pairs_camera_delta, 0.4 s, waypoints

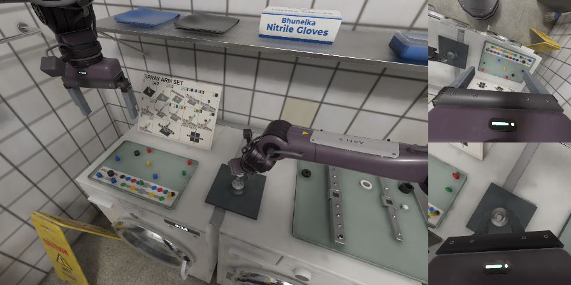R 93 98 695, -12 30 95, 97 -16 17, 40. L -254 -75 469, 0 73 69, -99 -8 8, 110. Base. Camera 678, 0 -73 -69

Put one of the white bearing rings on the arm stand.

R: position x=-1 y=+33 z=+33 rotation rx=+0.2 ry=-0.1 rz=+0.1 grip=-39 | L: position x=+0 y=+0 z=+0 rotation rx=+0.1 ry=+0.0 rz=+0.0 | base forward=+0 left=+0 turn_left=+0.0
